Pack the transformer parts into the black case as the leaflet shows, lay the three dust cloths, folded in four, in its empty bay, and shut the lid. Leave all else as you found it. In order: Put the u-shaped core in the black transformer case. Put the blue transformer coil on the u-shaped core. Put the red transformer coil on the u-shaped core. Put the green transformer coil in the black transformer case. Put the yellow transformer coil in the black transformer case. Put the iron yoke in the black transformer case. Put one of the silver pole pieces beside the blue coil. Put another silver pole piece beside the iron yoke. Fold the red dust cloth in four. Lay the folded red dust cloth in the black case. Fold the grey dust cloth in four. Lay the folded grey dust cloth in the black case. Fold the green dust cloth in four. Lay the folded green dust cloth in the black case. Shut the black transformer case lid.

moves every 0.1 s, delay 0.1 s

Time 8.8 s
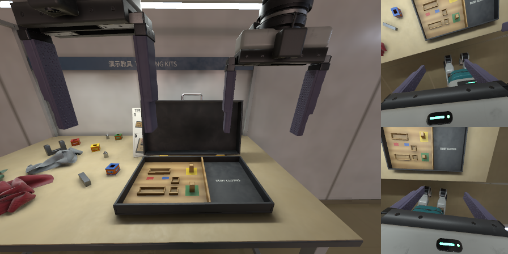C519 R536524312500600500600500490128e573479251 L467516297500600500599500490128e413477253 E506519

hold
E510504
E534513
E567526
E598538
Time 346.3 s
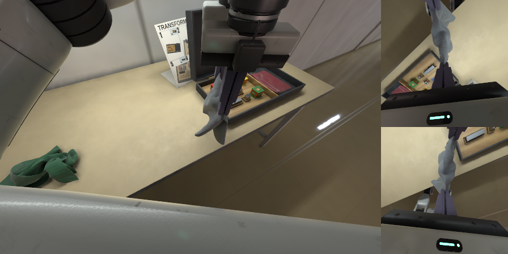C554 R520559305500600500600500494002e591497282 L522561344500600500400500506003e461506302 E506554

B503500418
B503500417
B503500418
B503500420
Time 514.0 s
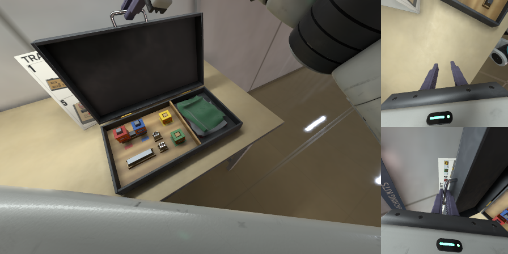C554 R449528379430556544531580448010e543511294 L376574272500600500588500453040e368530201 E506554

R503498495
R505497492
R507496489499500499500
R509496486
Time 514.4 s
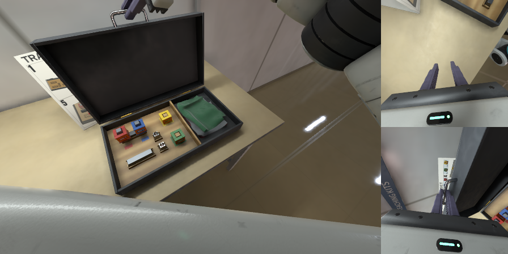C554 R451528376430556544531579448010e548509294 L376574272500600500588500453040e368530201 E506554

R510496483498500499500
R512496480
R513496478498500499500
R514497477497499499500
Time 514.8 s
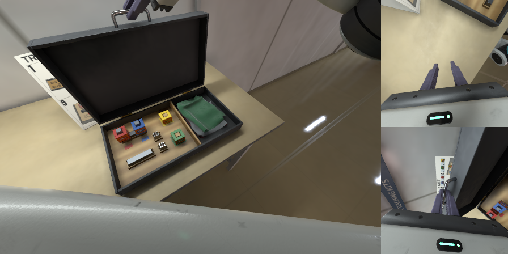C554 R456526368431558543532578446010e559505294 L376574272500600500588500453040e368530201 E506554

R514498476497499499500
R515499475498500499500
R515500474498500499500
R515502475497500498500
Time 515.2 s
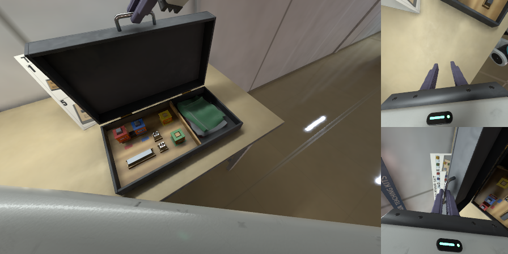C554 R462526357432560542533576444010e571502291 L376574272500600500588500453040e368530201 E506554

R515503476
R514504477498500499500
R513504478497500499500
R511504482
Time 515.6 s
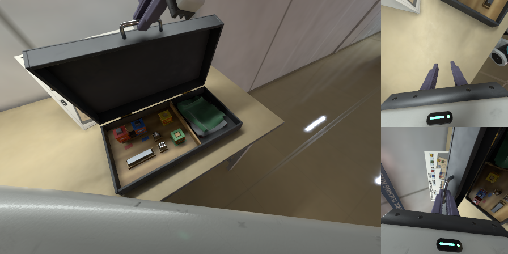C554 R468527347433563540535574442010e580500288 L376574272500600500588500453040e368530201 E506554

R508504486498499499500
R506503490
R504502494
R502501497
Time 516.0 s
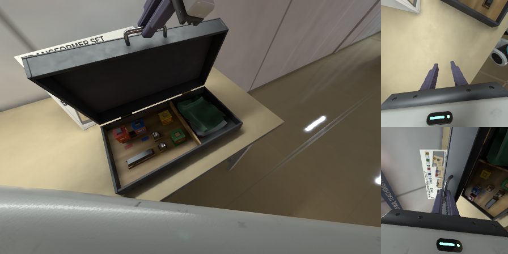C554 R471528342433564538535573441010e584500287 L376574272500600500588500453040e368530201 E506554

hold
hold
R502502496499500499500
R505503493
R507505489499500499500e508495494
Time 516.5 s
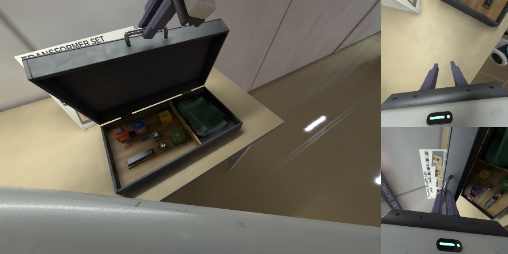C554 R472529341433564538536572441010e585499286 L376574272500600500588500453040e368530201 E506554

R509506486498500499500
R511509481
R513511478498500498500
R514513477497500498500
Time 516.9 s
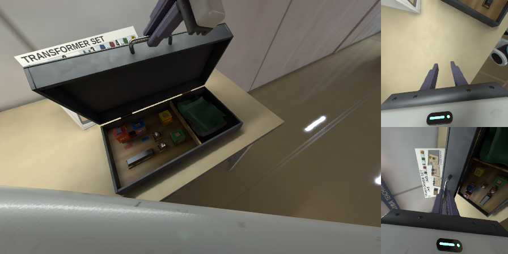C554 R476532334434565537536571439010e591498282 L376574272500600500588500453040e368530201 E506554

R514514477497500498500
R514516476497500498500
R514517477
R513518478497500499500
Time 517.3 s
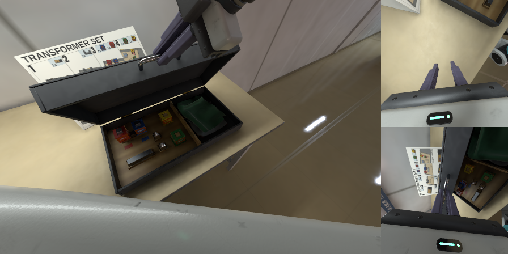C554 R482538324436568535538568437010e599499278 L376574272500600500588500453040e368530201 E506554

R513518478497500498500
R513519479497500498500
R512520480
R512522481497500499500e511503492
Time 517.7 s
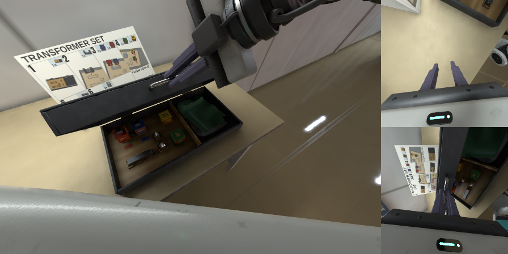C554 R488547314437571533539565435010e605501275 L376574272500600500588500453040e368530201 E506554

R511523481497500498500
R510523483497500498500
R510524483
R510525484497500499500
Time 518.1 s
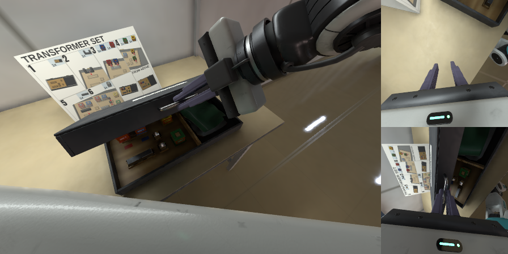C554 R493557306438573530540562433010e609503272 L376574272500600500588500453040e368530201 E506554

R509526485497500499500
R508527486497500499500
R508527487497500498500
R507526489e503508501
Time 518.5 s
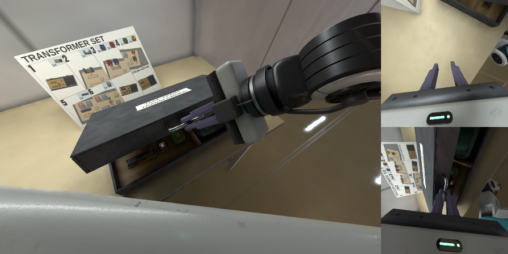C554 R497569299440575528541559431010e611508272 L376574272500600500588500453040e368530201 E506554

R506525490498500499500e502508501
R505524491498500499500
R505523492497500499500
R504521494498500499500
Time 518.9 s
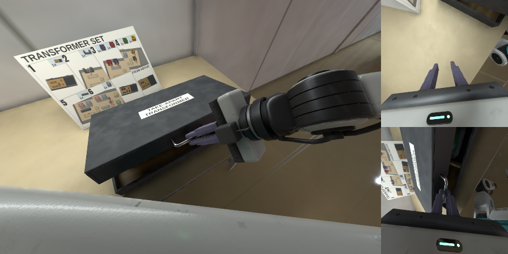C554 R499580295441576526542557429010e612513273 L376574272500600500588500453040e368530201 E506554

R503518495498500499500
R503515496
R502512497499500499500
R502509498499500499500
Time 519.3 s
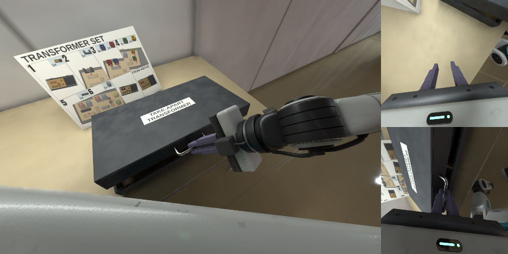C554 R501588293442578524543555428010e613518275 L376574272500600500588500453040e368530201 E506554

R501506498
hold
hold
hold
